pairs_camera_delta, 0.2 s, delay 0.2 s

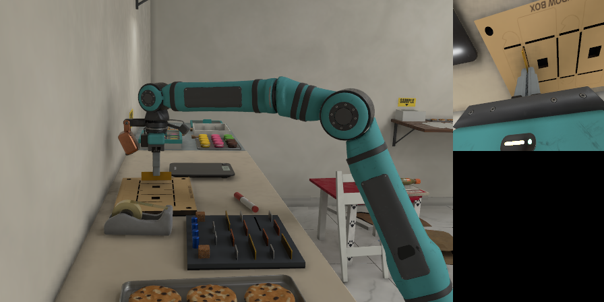R -212 62 1385, -3 98 20, 14 20 -97, 2. Base. Camera 404, 3 -98 -20

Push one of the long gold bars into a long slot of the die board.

position x=-1 y=+26 z=+5 rotation rx=-0.1 ry=-0.1 rz=+0.0 grip=-2 | base forward=+0 left=+0 turn_left=+0.0
